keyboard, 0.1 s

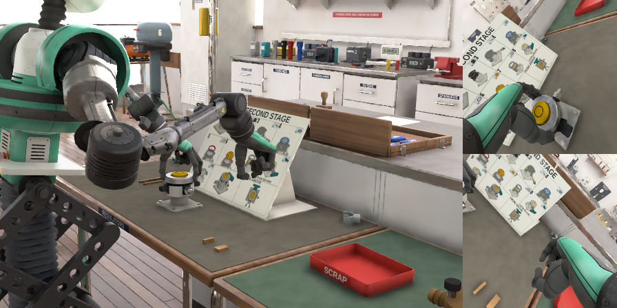R 50 388 1377, 0 100 -2, 65 2 76, 5, tips 17 32 106, 18 62 108, 7 43 74, -10 40 66, -21 39 59. L -144 455 1660, 0 100 2, -100 0 -4, 75, tips 16 -1 124, 24 -91 126, 7 -91 125, -10 -40 63, -21 -39 57. Base. Camera 545, 0 23 97, 100 -1 0

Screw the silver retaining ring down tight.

L> e8 x15 little 0 0 -1
